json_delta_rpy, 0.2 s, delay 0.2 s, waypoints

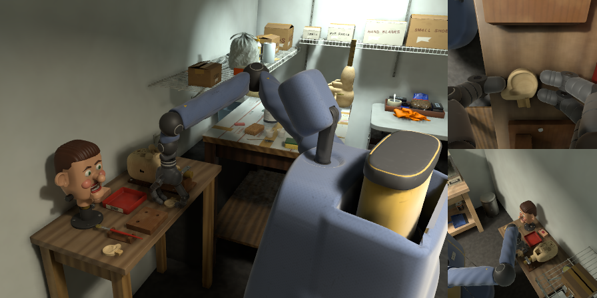R 678 -57 3, 1 0 -100, 98 22 0, 48, tips 0 -36 159, 15 35 160, -15 35 160. Base. Camera -248 813 813, 55 -73 -41, -79 -61 3

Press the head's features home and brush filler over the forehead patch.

{"arm": {"position": {"x": 0.3, "y": -0.3, "z": -1.3}, "rotation": {"roll": 0.5, "pitch": 0.4, "yaw": 0.1}, "grip": 0.25, "thumb": {"thumb_x": 0.0, "thumb_y": 5.0, "thumb_z": 0.0}, "index": {"index_x": 0.0, "index_y": -6.6, "index_z": -0.1}, "middle": {"middle_x": 0.0, "middle_y": -5.0, "middle_z": 0.0}}, "base": {"forward": -0.2, "left": -0.2, "turn_left": 0.0}}
